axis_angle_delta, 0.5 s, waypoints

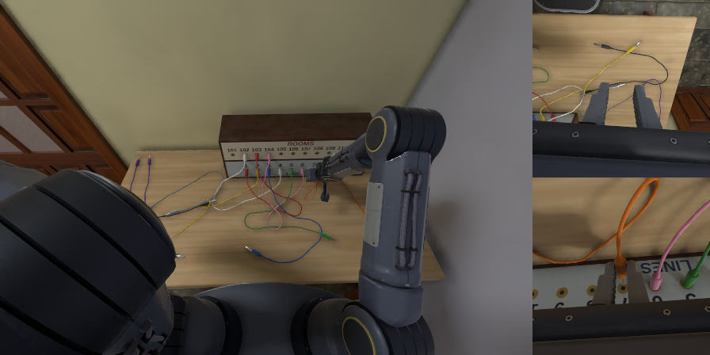R 590 -203 68, 50 2 -87, -3 100 0, 12. L 240 392 383, 11 -1 -99, 4 100 -1, 29. Base. Head 0 52. Camera 47 1 773, 61 0 -79, 0 -100 0

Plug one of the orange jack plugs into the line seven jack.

right position: 1.5 -0.2 0.3; rotation: 0.93 0.28 0.22 0.2; gripper: 0.0
left position: 0.0 -0.1 0.1; rotation: 0.98 -0.18 0.04 0.1
base: 0.0 0.0 0.0
